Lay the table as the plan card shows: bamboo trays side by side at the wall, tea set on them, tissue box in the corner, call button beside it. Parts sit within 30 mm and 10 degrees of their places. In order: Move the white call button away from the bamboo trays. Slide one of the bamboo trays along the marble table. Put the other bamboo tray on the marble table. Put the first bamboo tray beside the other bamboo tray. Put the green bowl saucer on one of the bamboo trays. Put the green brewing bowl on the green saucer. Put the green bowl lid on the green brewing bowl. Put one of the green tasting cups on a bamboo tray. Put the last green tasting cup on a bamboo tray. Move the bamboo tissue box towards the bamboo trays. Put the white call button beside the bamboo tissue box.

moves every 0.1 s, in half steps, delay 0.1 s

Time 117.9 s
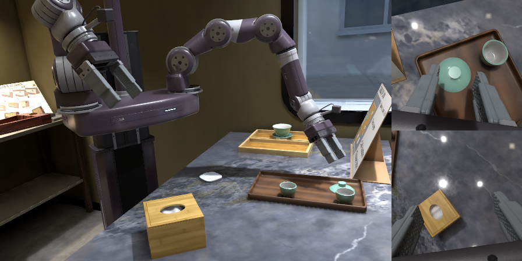C515 R462531413556582486476500403094e413441473 L610605496536579450419500441045e560497529

L500500500
L503520495500502500500
L506542490500504500500
L506554485500504500500
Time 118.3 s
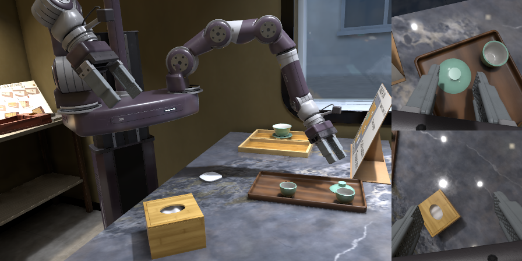C515 R462531413556582486476500403094e413441473 L611608495536579449418500442045e562502529

L507552483500504500500
L508544486
L506536490
L502528492
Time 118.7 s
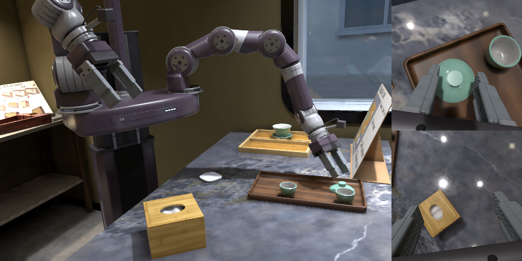C515 R462531413556582486476500403094e413441473 L614620491534579449417499444045e564513527

L501524494
L502514497
hold
hold
